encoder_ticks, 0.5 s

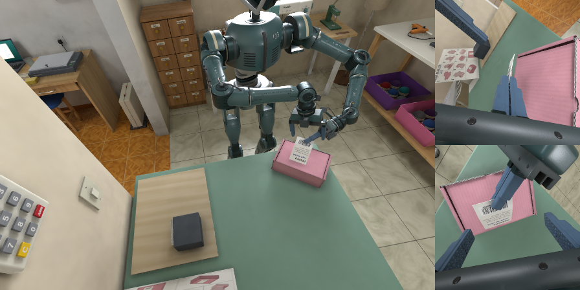R joints 87 10 -87 83 -103 78 119, 514 54 1039, 22 18 -96, 69 67 29, 110. L joints 67 46 -90 84 -30 44 16, 500 78 972, 5 -92 -40, -33 36 -87, 0. Torso joints 468. Base. Camera 985 -426 1727, -62 11 -78, 28 96 -8
3034,2164,1063,2989,879,2939,3404,110,2805,2571,1028,3003,1703,2545,2231,0,468,0,0,2048

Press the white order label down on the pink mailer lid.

2990,2183,1039,2974,848,2893,3380,71,2761,2539,1040,2950,1713,2559,2182,0,468,0,0,2048
